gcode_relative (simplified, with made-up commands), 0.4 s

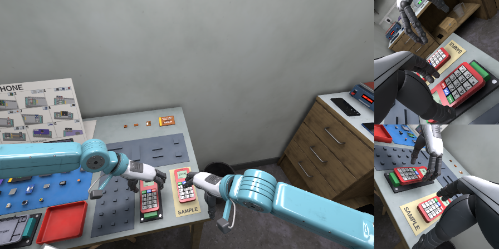R 348 51 908, -11 14 -98, 57 82 6, 96, tips 15 -12 123, 21 106 124, 4 106 125. L 356 224 872, 1 -2 -100, -44 90 -2, 65, tips 15 -7 124, 21 -86 125, 4 -86 125. Base. Camera 119 22 1455, 68 19 -71, 27 -96 0

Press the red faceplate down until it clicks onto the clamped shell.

T2 G91 G1 X2.9 Y2.0 Z0.1 A1.7 B-2.8 C2.6 S38.1
T2 M100 (thumb) 0.0 -15.0 0.1
T2 M100 (index) 0.0 13.3 0.0
T2 M100 (middle) 0.0 12.3 0.0
